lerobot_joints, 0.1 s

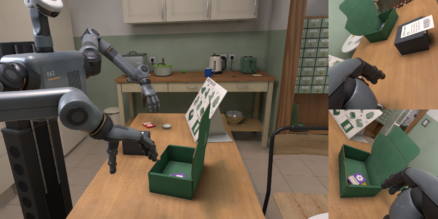R joints 29 87 -31 125 95 -43 -10, 528 -214 190, 8 11 -99, 62 78 13, 94, tips 17 -9 123, 29 101 125, 6 102 125, -18 102 121. L joints 68 145 -121 122 -27 39 78, 274 449 129, 0 0 -100, -77 64 0, 96, tips 17 12 122, 29 -102 125, 6 -105 125, -18 -105 121. Torso joints 654. Base. Camera 834 -729 522, -35 89 -30, 93 36 -3
{"right_j1.pos": 28.9, "right_j2.pos": 86.9, "right_j3.pos": -31.4, "right_j4.pos": 125.2, "right_j5.pos": 94.6, "right_j6.pos": -43.2, "right_j7.pos": -9.9, "right_grip.pos": 98, "right_thumb_x.pos": 16.9, "right_thumb_y.pos": -8.6, "right_thumb_z.pos": 122.8, "right_index_x.pos": 28.6, "right_index_y.pos": 101.4, "right_index_z.pos": 124.7, "right_middle_x.pos": 5.6, "right_middle_y.pos": 102.3, "right_middle_z.pos": 124.6, "right_ring_x.pos": -17.6, "right_ring_y.pos": 102.2, "right_ring_z.pos": 120.7, "left_j1.pos": 68.1, "left_j2.pos": 144.6, "left_j3.pos": -120.9, "left_j4.pos": 122.0, "left_j5.pos": -27.1, "left_j6.pos": 39.2, "left_j7.pos": 78.0, "left_grip.pos": 100, "left_thumb_x.pos": 16.6, "left_thumb_y.pos": 11.5, "left_thumb_z.pos": 122.0, "left_index_x.pos": 28.7, "left_index_y.pos": -102.3, "left_index_z.pos": 124.8, "left_middle_x.pos": 5.6, "left_middle_y.pos": -105.2, "left_middle_z.pos": 124.6, "left_ring_x.pos": -17.8, "left_ring_y.pos": -105.2, "left_ring_z.pos": 120.9, "t1.pos": 653.6, "forward.pos": 0.0, "left.pos": 0.0, "turn_left.pos": 0.0}

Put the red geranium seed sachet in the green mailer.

{"right_j1.pos": 29.1, "right_j2.pos": 86.9, "right_j3.pos": -31.4, "right_j4.pos": 125.1, "right_j5.pos": 94.5, "right_j6.pos": -43.3, "right_j7.pos": -9.8, "right_grip.pos": 98, "right_thumb_x.pos": 17.1, "right_thumb_y.pos": -9.2, "right_thumb_z.pos": 122.7, "right_index_x.pos": 28.7, "right_index_y.pos": 101.4, "right_index_z.pos": 124.7, "right_middle_x.pos": 5.6, "right_middle_y.pos": 102.1, "right_middle_z.pos": 124.6, "right_ring_x.pos": -17.7, "right_ring_y.pos": 102.4, "right_ring_z.pos": 120.7, "left_j1.pos": 63.2, "left_j2.pos": 143.1, "left_j3.pos": -123.1, "left_j4.pos": 117.8, "left_j5.pos": -17.0, "left_j6.pos": 39.9, "left_j7.pos": 66.1, "left_grip.pos": 100, "left_thumb_x.pos": 16.7, "left_thumb_y.pos": 11.6, "left_thumb_z.pos": 122.0, "left_index_x.pos": 28.5, "left_index_y.pos": -104.2, "left_index_z.pos": 123.9, "left_middle_x.pos": 5.6, "left_middle_y.pos": -106.0, "left_middle_z.pos": 124.6, "left_ring_x.pos": -17.4, "left_ring_y.pos": -105.4, "left_ring_z.pos": 120.9, "t1.pos": 653.2, "forward.pos": 0.0, "left.pos": 0.0, "turn_left.pos": 0.0}
